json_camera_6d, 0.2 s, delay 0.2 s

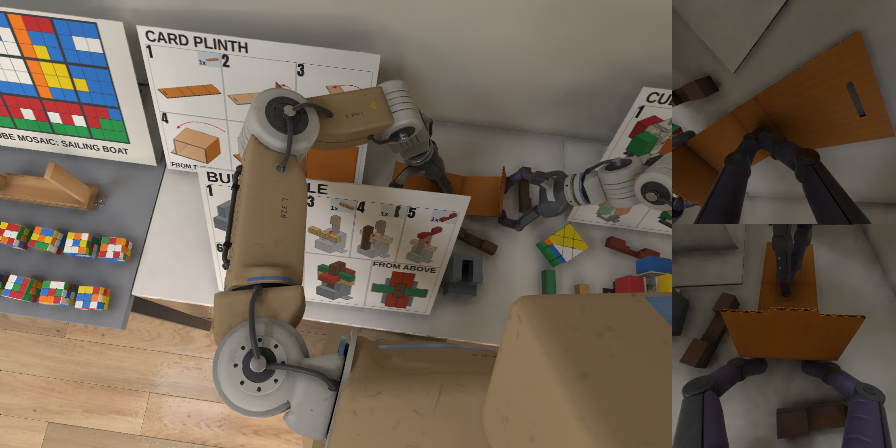R 345 -46 933, -60 10 79, 23 -93 30, 35, tips 0 -25 133, 0 26 134. L 213 -89 947, 42 30 86, -66 -55 51, 0, tips 0 -23 138, 0 -29 157. Base. Camera 1691, 1 -30 -95
{"right": {"position": [0.345, -0.046, 0.933], "rotation": [-0.766, -0.359, -0.534, 0.228, -0.927, 0.296], "gripper": 0.035, "thumb": [0.000, -0.025, 0.133], "index": [0.000, 0.026, 0.134]}, "left": {"position": [0.213, -0.089, 0.947], "rotation": [-0.626, 0.779, 0.028, -0.660, -0.549, 0.513], "gripper": 0.000, "thumb": [0.000, -0.023, 0.138], "index": [0.000, -0.029, 0.157]}, "base": [0.000, 0.000, 0.000]}

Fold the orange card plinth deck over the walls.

{"right": {"position": [0.348, -0.040, 0.946], "rotation": [-0.658, -0.369, -0.656, 0.230, -0.928, 0.291], "gripper": 0.032, "thumb": [0.000, -0.025, 0.131], "index": [0.000, 0.025, 0.131]}, "left": {"position": [0.246, -0.079, 0.947], "rotation": [-0.627, 0.779, 0.028, -0.667, -0.555, 0.498], "gripper": 0.000, "thumb": [0.000, -0.033, 0.129], "index": [0.000, 0.001, 0.153]}, "base": [0.000, 0.000, 0.000]}
